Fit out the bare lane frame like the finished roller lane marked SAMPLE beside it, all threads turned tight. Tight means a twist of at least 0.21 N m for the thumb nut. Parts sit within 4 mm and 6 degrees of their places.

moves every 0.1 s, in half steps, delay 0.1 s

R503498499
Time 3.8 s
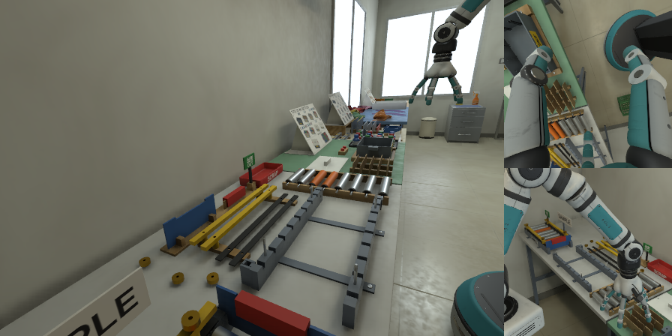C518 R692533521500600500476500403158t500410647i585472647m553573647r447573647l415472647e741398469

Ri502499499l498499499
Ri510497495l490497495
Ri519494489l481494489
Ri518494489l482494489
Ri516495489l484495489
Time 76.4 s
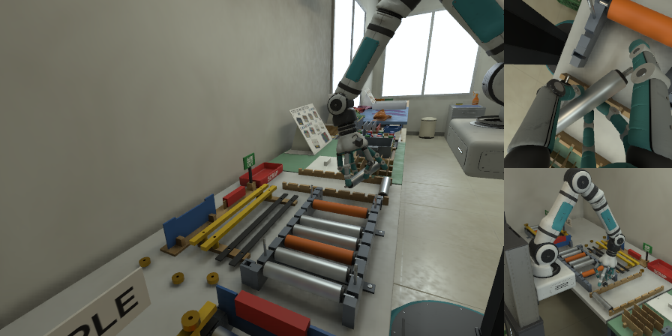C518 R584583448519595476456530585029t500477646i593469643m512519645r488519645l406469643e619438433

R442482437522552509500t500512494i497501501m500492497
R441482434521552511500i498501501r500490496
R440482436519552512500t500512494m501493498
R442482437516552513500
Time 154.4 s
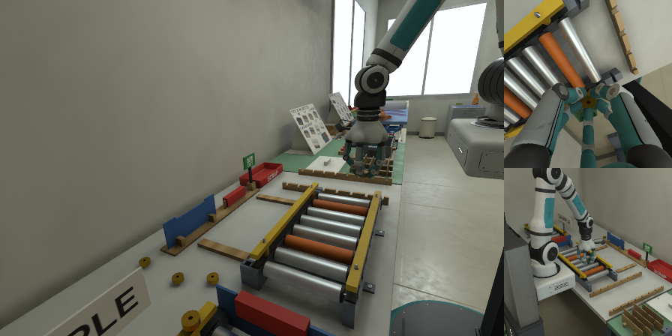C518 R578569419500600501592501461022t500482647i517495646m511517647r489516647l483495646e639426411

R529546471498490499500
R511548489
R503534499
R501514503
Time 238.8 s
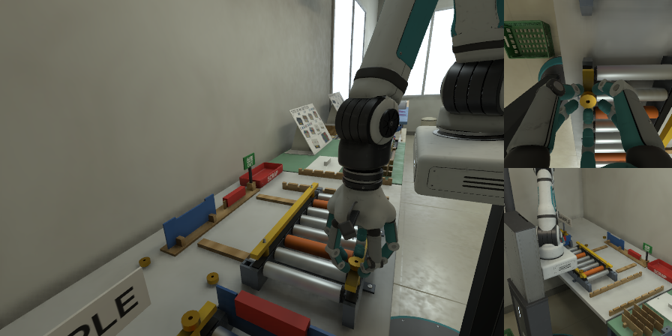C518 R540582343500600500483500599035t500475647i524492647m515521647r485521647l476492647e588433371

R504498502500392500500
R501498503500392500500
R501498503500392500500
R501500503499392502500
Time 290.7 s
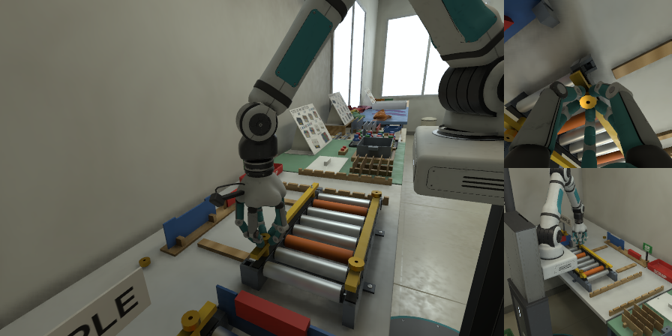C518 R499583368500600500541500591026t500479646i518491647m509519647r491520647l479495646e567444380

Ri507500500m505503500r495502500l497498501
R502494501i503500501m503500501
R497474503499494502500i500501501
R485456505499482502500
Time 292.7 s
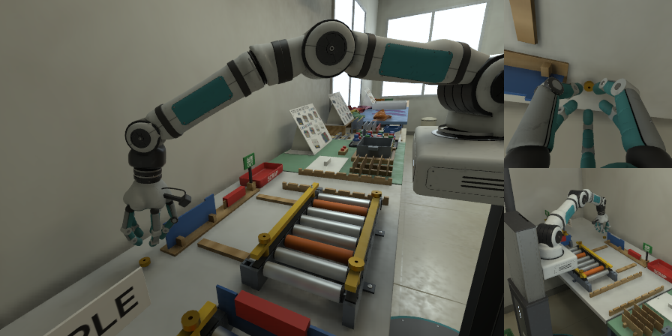C518 R427587382481598499409483462038t500473646i525492647m516522646r484522646l474492646e536493387

R497526501
R504510502
hold
hold
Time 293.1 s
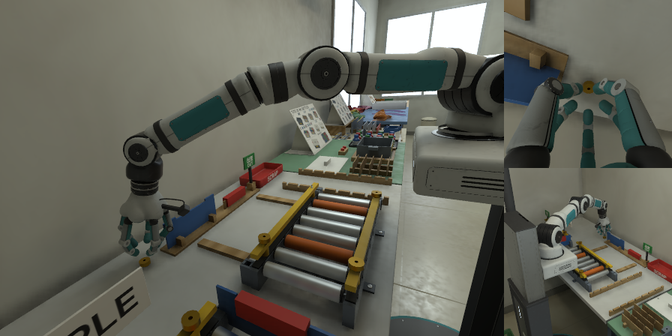C518 R424594383479598499414481453038t500473646i525492647m516522646r484522646l474492646e534500387

R500512500500500500500
R498526499
R496536498
R496532498
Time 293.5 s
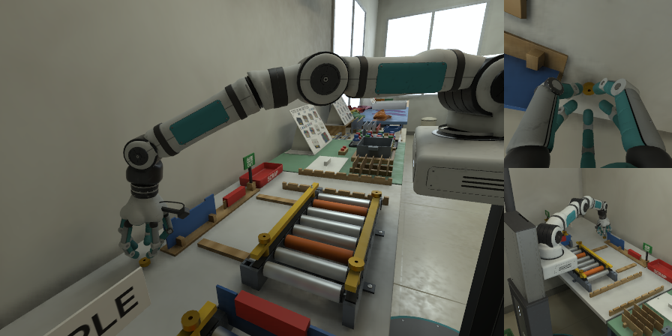C518 R423597383480598499413482453038t500473646i525492647m516522646r484522646l474492646e534504387

R498530499
R498524499
hold
R504502500
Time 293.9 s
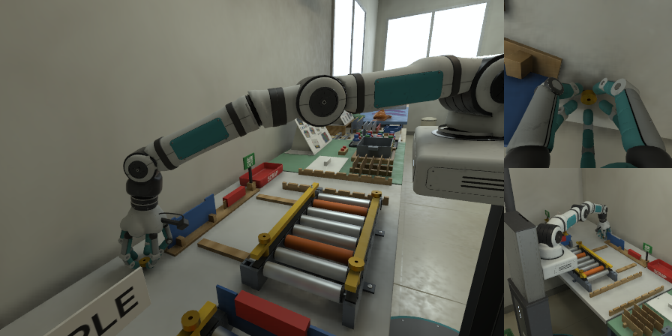C518 R422603383480598499413482453038t500473646i525492647m516522646r484522646l474492646e533515387

hold
hold
Rt500502500i497501500m498497500r501498500l503501500
Rt500504500i495501500m497496500r502497500l505501500
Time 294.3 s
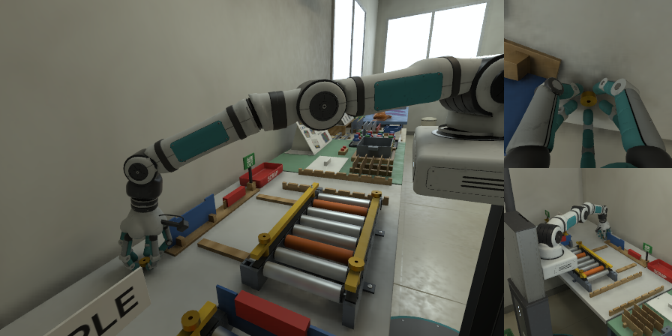C518 R422604383479598499414482453038t500474646i525492647m516522646r484522646l474492646e533516387

Ri495502500r502497500
Rt500503501i495502500m497496500r502497500l505501500
Rt500503501i495502500m497496500r502497500l505501500
Rt500504501i495502500m497496500r502497501l505502500
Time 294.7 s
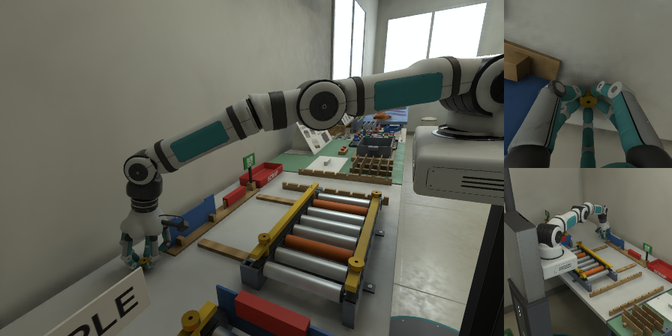C518 R422604382480598499413482453028t500479646i520494647m513518647r486519646l480493647e533516387

Rt500505500i499500500m500499500r502496500l501500500
Rt500499500r503496500
Rt500502499i497501499m498497499r501498499l503501499
Rt500507497i489503495m493491495r505493496l510504495
Rt500512494i483505491m489486491r509488492l516506491
Rt500514492i480506488m487483488r511485489l520507488
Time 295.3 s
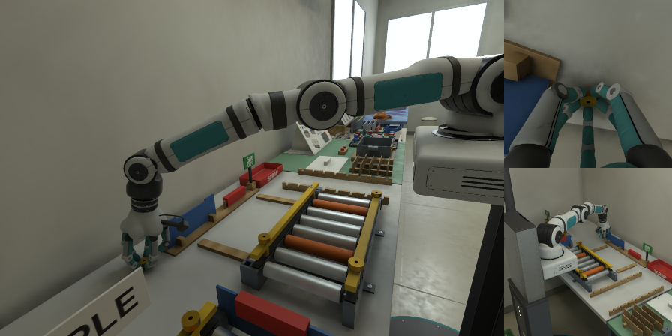C518 R422604382479598499413482453024t500481647i518494647m512517647r488516647l481494647e533515387

Rl519506489
Rt500513493i481505489m488484489
R510492496
R523484486501500498500l518507489
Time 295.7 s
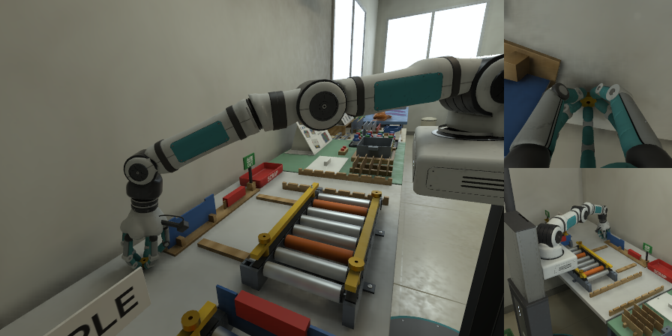C518 R422604382479598499414481453021t500483646i517495647m512516647r489516646l483494646e533515387

R541480476502498496500
R556484465500498494500
R565492460500500494500
R562498461500502494500
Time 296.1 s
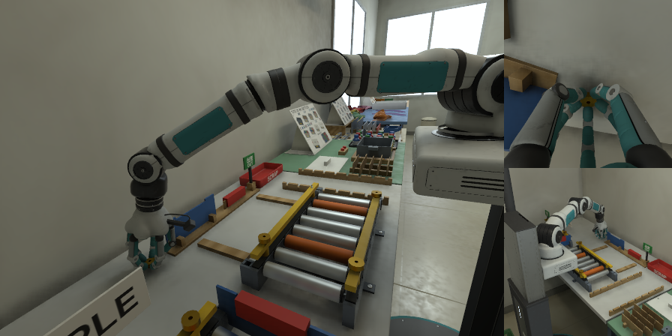C518 R429602378482598500413484453021t500483646i517496647m512516647r489516646l483494646e534500385

R549504471500500496500
R532510481
R518510493i481504489l518508490
hold
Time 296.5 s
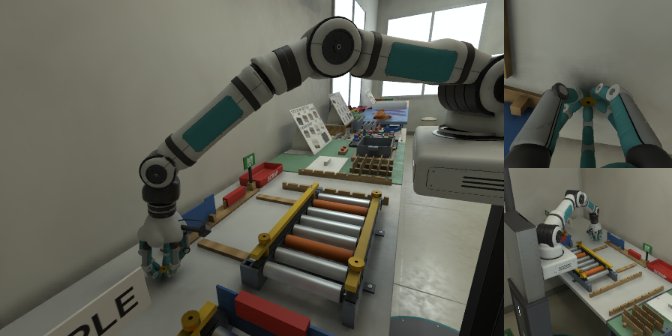C518 R439603371485599500413486453021t500483646i517496647m512516647r489516646l483494646e537490381

R503496499
hold
hold
Rt500506497i490502495m493492495r506492496l509504495
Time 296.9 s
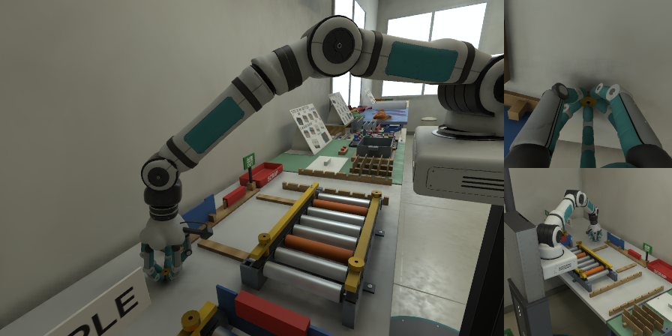C518 R440604371485599500413487453021t500483646i517495647m512516647r489516646l483494647e537490381

Rt500499500i499500500m500499500r500499500l501500500
Ri501500500m500501500r500501500l499500500
R504498502
Rt500500499i500500499m500501499r500501499l499500499
Rt500499499i501500499m501501499r499501499
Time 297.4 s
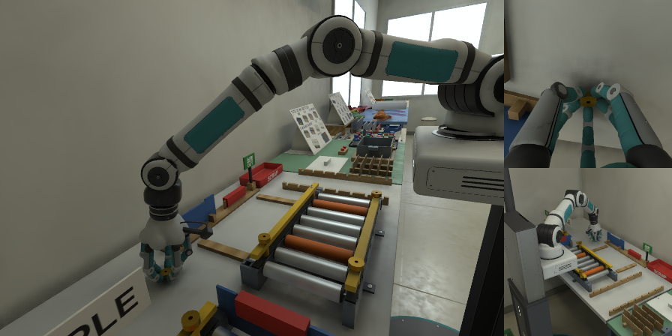C518 R440604371485599500413487453025t500481647i519495647m513517647r488517647l481494647e537490381

Rt500495499i505498499m503504499r497504499l495499499
Rt500493501i507497500m503505500r496505500l494498500
Rt500495501i505497500m502503500r497504501
Rr499501500l498499500
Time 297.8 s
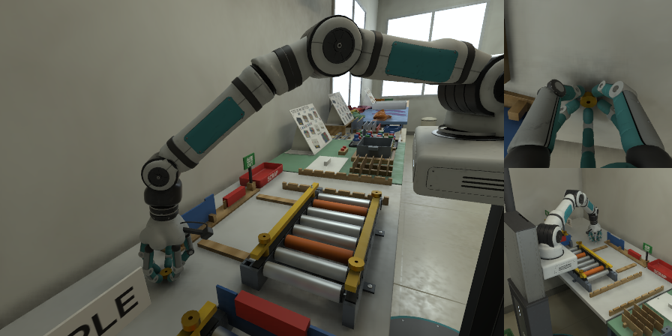C518 R440604371485599500413487453033t500477646i523494646m515520646r486520646l477493646e537490381

R502498501499500497500r500499500
R500498500500500494500
R500498500500500489500
R500500500500500485500
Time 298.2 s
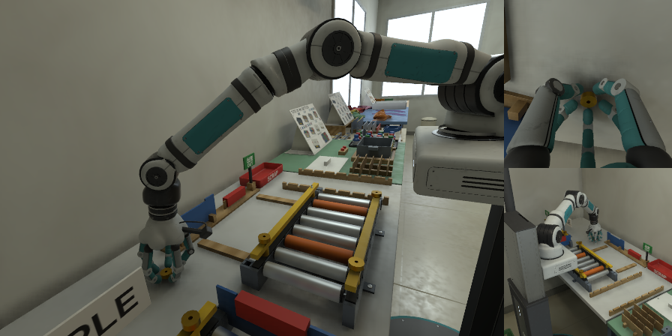C518 R440604371487599500413489453036t500474647i525492646m516522646r484521646l475492646e536491381

R499500502500500485500i499500500
R500500500501500487500
R502496501501500492500
R503496499500500496500
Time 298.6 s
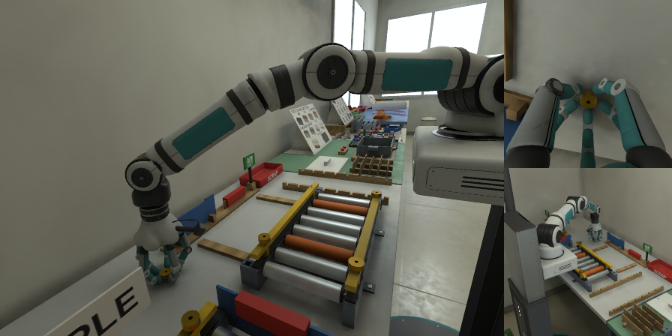C518 R439604371498600500412498453036t500474647i525492646m516522646r484521646l475492646e534501381

hold
R504498502
hold
Rt500504500i497501500m498497500r501498500l503501500
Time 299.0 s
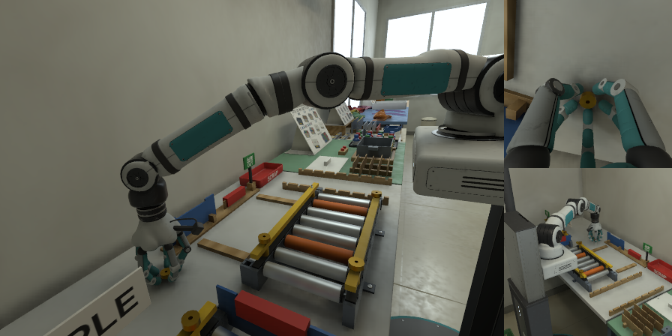C518 R439604370500600500412500453036t500474647i524492646m516522646r484521646l475492646e534504381

Rt500505500i496502500m497496500r502497500l504502500
Rt500505500i496502500l504502500
Rt500505500i496502500m497496500r503497500l505502500
Rt500505500i496501500m497496500r503497500l505501500
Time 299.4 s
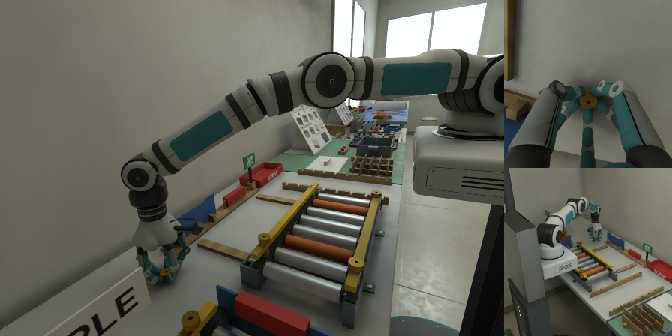C518 R439604371500600500412500453029t500479647i521493646m513519647r486519646l479493647e534504381

Rt500501500i495501500m497496500l505501500
Ri499500500m500500499r502497501l500500499
Rt500503499i498500499m498497499r500499500l502501499
Rt500508496i492503495m494492495r504494496l509503495
Rt500513494i485505492m490486492r508489492l516505492
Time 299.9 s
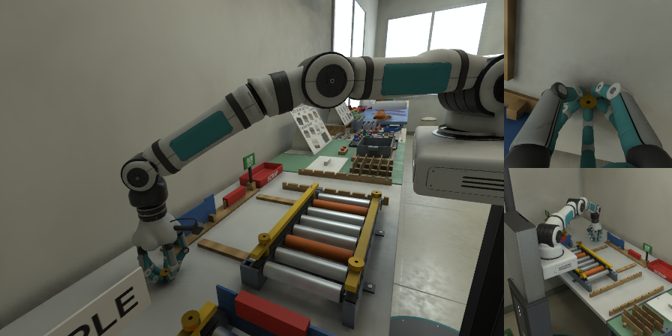C518 R439604371500600500412500453025t500481647i519494647m512517647r488516647l481494647e534504381

Rt500515492i481506489m488483488r511485489l520506489
Ri482505490m488483489
Rt500513493l518506490
Ri482504490m488484489l517507490
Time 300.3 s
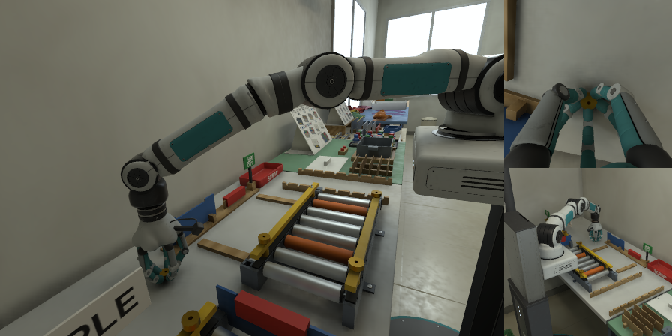C518 R439604371500600500412500453021t500483646i518495646m512516647r489515646l483494646e534504381

R511488505500496500500
R524474515500490500500
R542466529500480500500
R561470541500470500500
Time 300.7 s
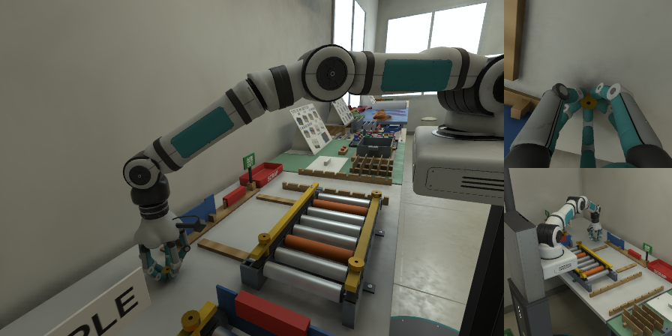C518 R441602372500600500413500450021t500483646i518495646m512516647r489515646l483494646e535499382

R575476549500464500500
R584476553500458500500
R589476557500456500500
R592474560501454498500
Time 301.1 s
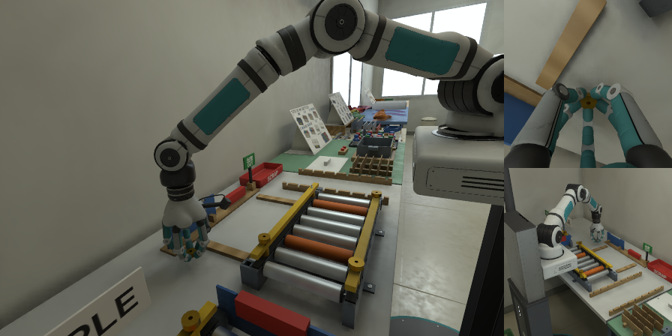C518 R456597381499600500429499430021t500483646i518495646m512516647r489515646l483494646e541477386

R594474561501454498500i482503490r511486490l517507490
R594474561501452498500
R594476561501452498500
R592476560501454498500
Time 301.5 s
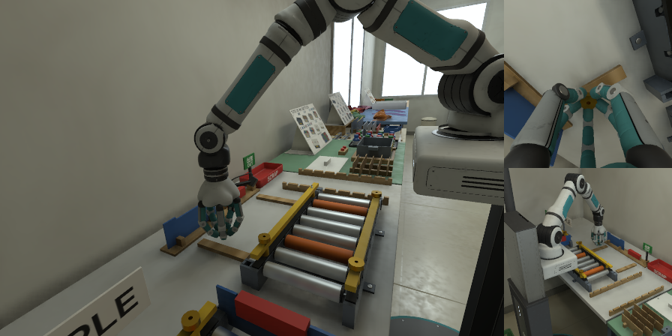C518 R475592394499600500457500410021t500483646i518495646m512516647r489516646l483494646e550460393

R592476560500454500500
R592476560500454500500
R592476560501454498500
R592474560503452499500
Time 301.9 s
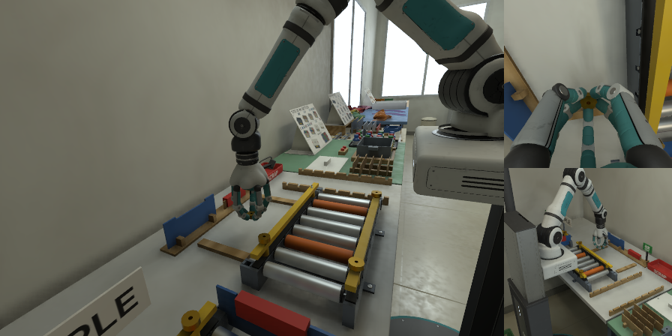C518 R494588407499600499490499401021t500483646i517495646m512516647r489516646l483494646e562448399

R592474560503452499500
R594476561501454498500m487485489l517507490
R592476560500454500500
R592476560500452500500
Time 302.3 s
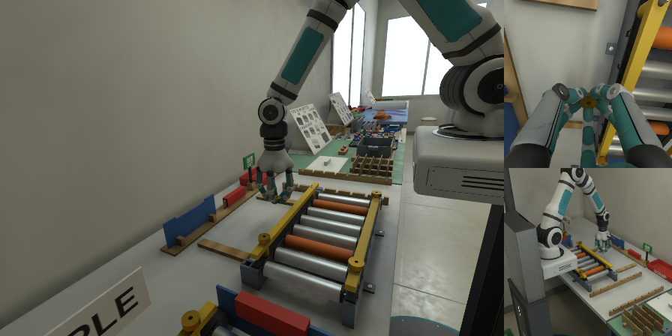C518 R513583420500600500524500403021t500483646i517495646m512516647r489516646l483494646e574439404

R592476560501452498500
R591478558501454498500
R583480555501458498500
R563492542501468498500
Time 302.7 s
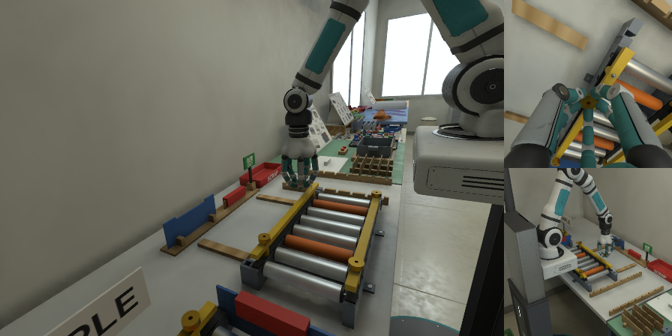C518 R532578433499600500556500417021t500483646i517495646m512516647r489516646l483494646e587433407

R539506525501480498500
R517508511
hold
hold
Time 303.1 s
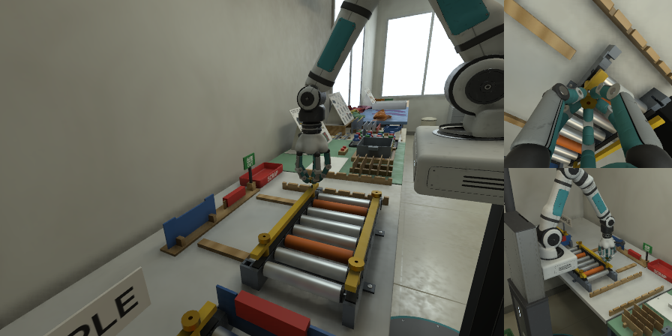C518 R542578439500600500569500427021t500483646i517495646m512516647r489516646l483494646e591432409

hold
R502502501502500501500
R502506501
R504508502
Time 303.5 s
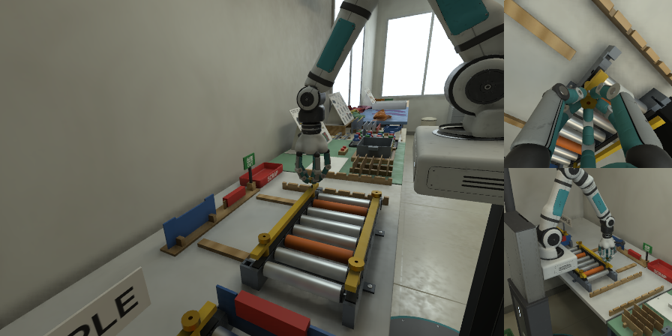C518 R541579439500600500569500427021t500483646i517495646m512516647r489516646l483494646e591432409

R504506502
R502504501i483503491m486485489l517508490
R503504499
R503506499
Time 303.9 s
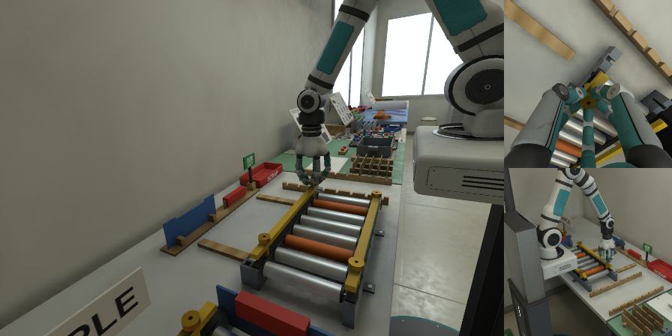C518 R541580439500600501569500427021t500483646i517495646m512516647r489516646l483494646e590433410

R502506501
R502504501
R504502502499502502500
R502500501499518502500
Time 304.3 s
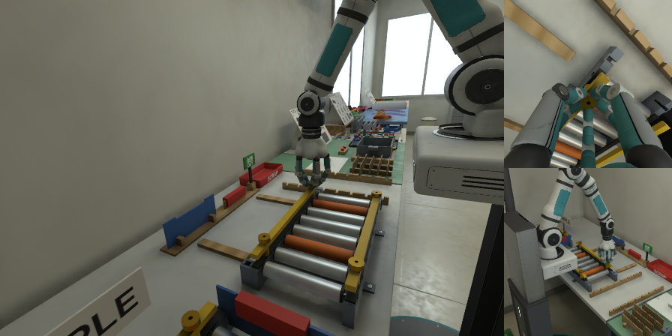C518 R541582439500600501569500427021t500483646i518495646m512516647r489516646l483495646e588433411

R502500501500542500500
R502500501500570500500
R504500500500592500500
R504500500499604502500
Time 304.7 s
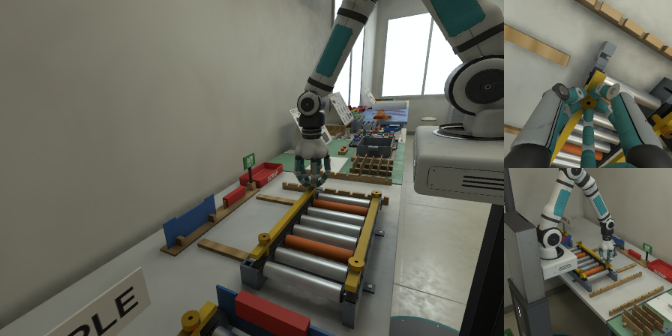C518 R542582439500600501545500411021t500483646i517495646m512516647r489516646l483495646e588433411

R504500500499608502500m485486489r511485489
R503500499500608500500
R503500499500606500500
R503500499500606500500
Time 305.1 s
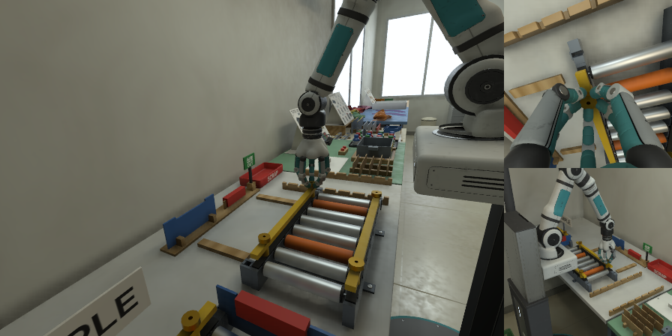C518 R542582439500600501469500405021t500483646i517495646m512516647r489516646l482495646e588433411

R503500499499606502500
R503500499499606502500
R503500499499608502500
R503500499500608500500
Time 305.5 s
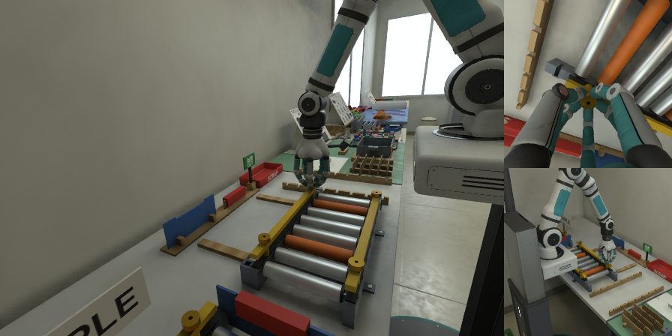C518 R542582439500600501411500454021t500483646i517495646m512516647r489516646l482495646e589433411

R503500499500606500500
R503500499499606502500
R503500499499606502500
R501500498500606500500
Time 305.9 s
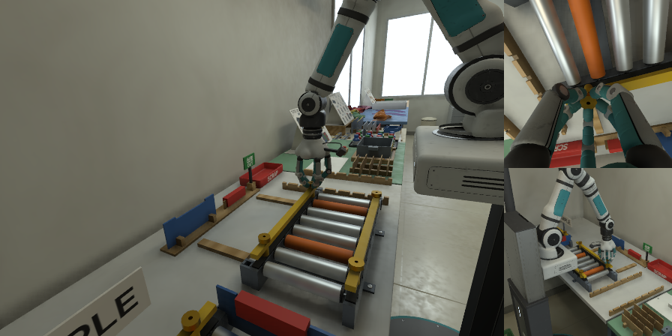C518 R542582439500600501405500530021t500483646i517495646m511516647r489516646l482495646e589433411

R500500500500606500500
R502500501499608502500
R502500501499608502500
R502500501499606502500
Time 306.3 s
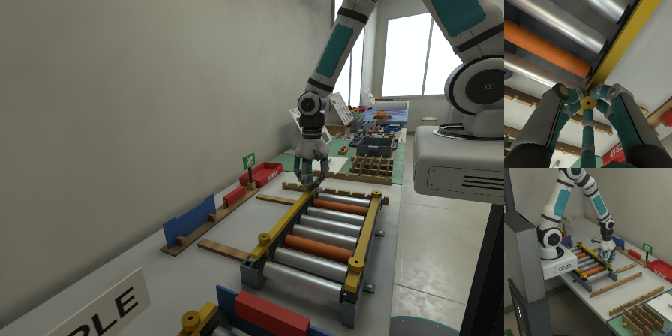C518 R542582438500600500453500588021t500483646i517495646m511516647r489516646l482495646e588433411

R500500500500606500500
R502500501500608500500
R502500501500608500500
R502500501499606502500
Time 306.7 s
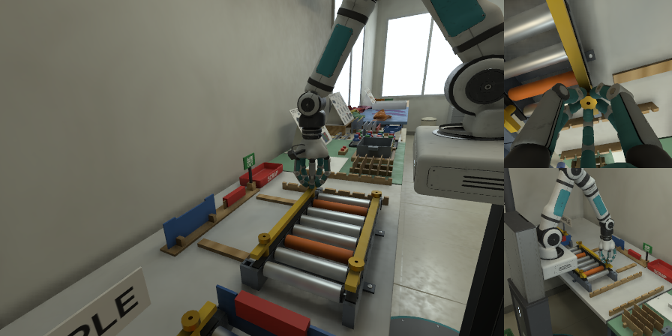C518 R542582438500600500530500596021t500483646i517495646m511516647r489516646l482495646e588433411

R502500501499606502500
R502500501500606500500r511484489l517507490
R502500501500606500500
R502500501500606500500
